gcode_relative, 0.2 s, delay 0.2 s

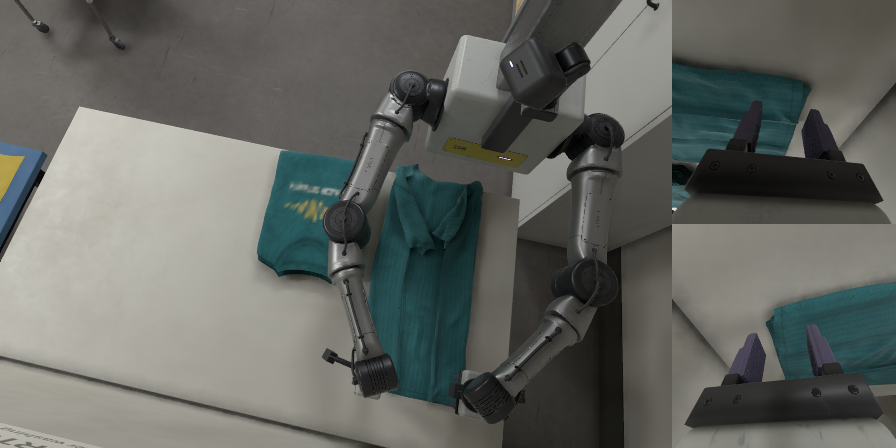R 706 -171 76, -1 0 -100, -100 -4 1, 53. L 691 57 74, -1 0 -100, 100 3 -1, 51. Base. Camera 733 -280 1138, -33 -5 -94, -25 97 3

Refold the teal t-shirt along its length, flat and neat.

T1 G91 G1 X-0.2 Y0.4 Z-0.4 A0.0 B0.0 C0.0 S55.6
T2 G91 G1 X1.0 Y1.0 Z0.0
